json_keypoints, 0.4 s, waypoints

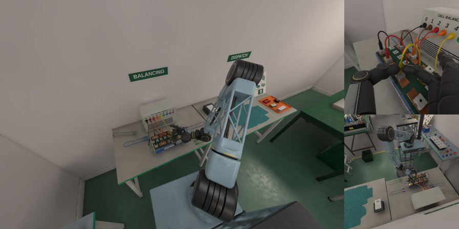R 533 5 154, 47 79 -38, 85 -52 -1, 4, tips 0 -16 159, 30 95 176, 0 11 161, -30 95 176. Camera 17 176 955, 67 -23 -71, -33 -94 0
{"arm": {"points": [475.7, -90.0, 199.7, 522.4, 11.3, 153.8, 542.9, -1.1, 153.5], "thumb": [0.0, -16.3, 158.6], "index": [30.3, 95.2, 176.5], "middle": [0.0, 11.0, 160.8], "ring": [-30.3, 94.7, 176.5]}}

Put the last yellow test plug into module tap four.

{"arm": {"points": [476.1, -89.2, 189.8, 524.4, 11.0, 143.8, 541.5, 0.6, 143.5], "thumb": [0.0, 2.7, 145.6], "index": [30.3, 95.0, 176.6], "middle": [0.0, -19.0, 138.9], "ring": [-30.3, 94.4, 176.7]}}
